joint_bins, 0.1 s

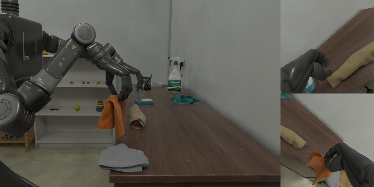R joints 35 34 -14 123 33 -104 28, 468 -248 956, 3 0 -100, 100 3 3, 0, tips 14 42 123, 21 56 125, 4 58 125, -12 52 122, -28 53 109. L joints 76 36 -80 113 33 -79 73, 524 91 927, 17 -1 -99, -98 7 -17, 18, tips 15 -30 125, 21 -64 126, 4 -63 126, -12 -63 122, -27 -66 109. Torso joints 279. Base. Camera 512 -996 1108, 4 98 -18, 100 -4 1

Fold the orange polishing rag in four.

131 133 123 128 138 122 135 0 128 128 128 128 128 128 128 128 128 128 128 128 128 128 128 128 128 128 128 128 128 128 49 128 128 128 128 128 128 128 128 128 128 128 128 128 128 128 128 128 128 128
